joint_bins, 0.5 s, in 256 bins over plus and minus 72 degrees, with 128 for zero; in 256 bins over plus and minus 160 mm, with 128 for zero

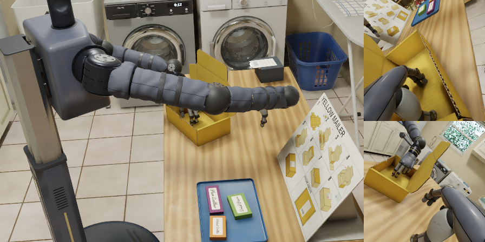R joints 72 37 -91 42 -33 72 80, 619 -242 135, 2 30 -95, 7 95 30, 73, tips 15 3 125, 24 91 126, 6 91 125, -10 40 66, -22 39 59. L joints 45 30 -68 82 -99 53 130, 493 52 17, 0 -1 -100, -7 100 -1, 59, tips 15 -9 124, 24 -84 125, 7 -83 125, -10 -40 65, -21 -39 59. Torso joints 755. Base. Camera -311 -1394 1084, 40 74 -55, 86 -51 -7

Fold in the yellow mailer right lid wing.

129 128 128 136 127 122 134 194 128 128 128 128 128 128 128 128 128 128 128 128 128 128 128 128 128 128 128 128 128 128 154 128 128 128 128 128 128 128 128 128 128 128 128 128 128 128 128 128 128 128
